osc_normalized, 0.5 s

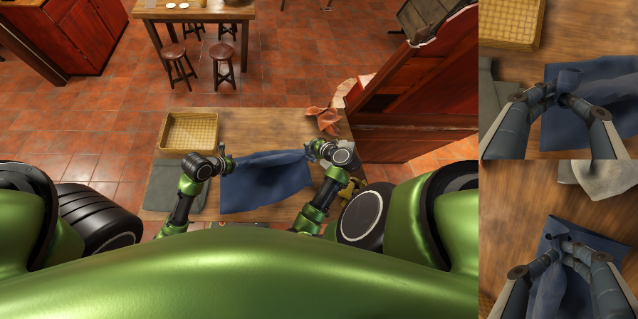R 437 -333 912, 29 0 -96, -84 -48 -26, 0, tips 0 -5 145, 12 11 146, -12 11 146. L 361 56 955, 41 0 -91, 1 -100 0, 0, tips 0 7 144, 12 -7 146, -12 -5 146. Base. Head 0 66. Camera 91 -1 1608, 41 0 -91, 0 -100 0

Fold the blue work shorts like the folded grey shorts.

[-0.156, 0.001, -0.175, 0.000, 0.000, 0.000, 1.00, 0.000, 0.000, 0.000, 0.000, 0.000, 0.000, 0.000, 0.000, 0.000, -0.277, 0.005, -0.284, 0.000, -0.200, 0.007, 1.00, 0.000, 0.000, 0.000, 0.000, 0.000, 0.000, 0.000, 0.000, 0.000, 0.000, 0.000, 0.000, 0.000, 0.000]
